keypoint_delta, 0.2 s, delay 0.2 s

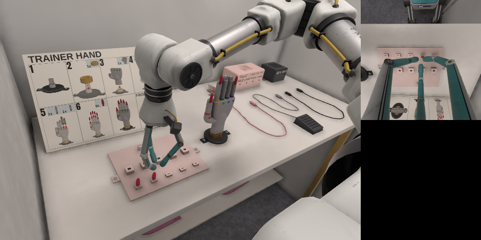R -26 446 442, 1 100 0, -100 1 -2, 14, tips 0 -14 200, 12 6 200, -12 7 199. Camera 525, 5 56 82, 100 -8 0

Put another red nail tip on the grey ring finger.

R498519495501500500492499499i500500500m499501500
